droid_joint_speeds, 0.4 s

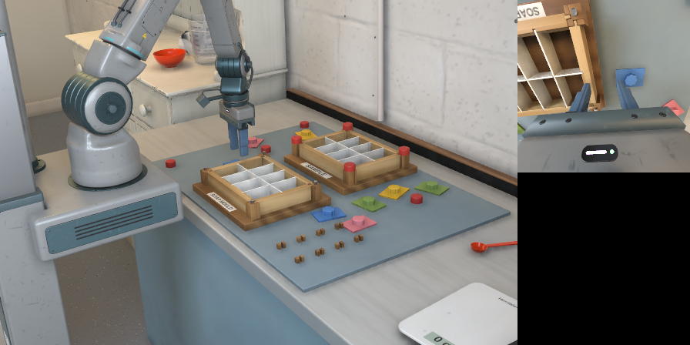R joints -8 37 16 121 -23 25 45, 459 154 87, 0 0 -100, 6 100 0, 46. Torso joints 548. Base. Camera -344 -1343 742, 46 80 -39, 85 -52 -5

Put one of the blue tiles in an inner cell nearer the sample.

[-0.29, 0.23, -0.05, -0.33, 0.04, 0.11, 0.19, 0.58, 0.000, 0.000, 0.000, 0.000]
